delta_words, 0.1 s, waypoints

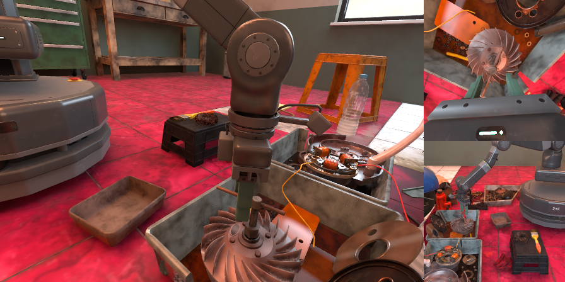R 61 226 291, 0 100 0, -9 0 -100, 52. Camera 378, 2 39 92, 100 -5 0

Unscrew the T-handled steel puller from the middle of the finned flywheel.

R right 0 close 40
